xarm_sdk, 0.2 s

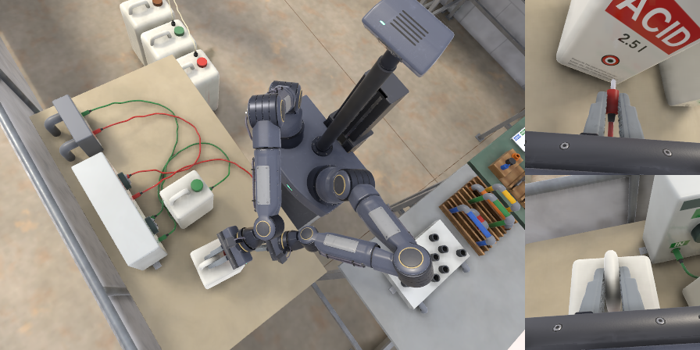R 597 136 220, 76 -11 -64, -14 -99 -1, 16. L 447 162 68, 68 -44 -59, -13 -86 50, 13. Base. Camera 650 204 1238, -31 -19 -93, -80 58 15
right.set_servo_cartesian([597.3, 136.4, 220.3, -179.5, -50.1, -8.6])
right.set_gripper_position(123)
left.set_servo_cartesian([447.1, 162.3, 68.3, 139.7, -39.4, 19.9])
left.set_gripper_position(100)
base.move(0.0, 0.0, 0.0)

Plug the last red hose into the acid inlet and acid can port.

right.set_servo_cartesian([596.3, 134.3, 209.1, -180.4, -49.9, -8.0])
right.set_gripper_position(3)
left.set_servo_cartesian([447.3, 162.1, 68.1, 139.8, -39.4, 19.8])
left.set_gripper_position(0)
base.move(-0.1, 0.0, 0.0)
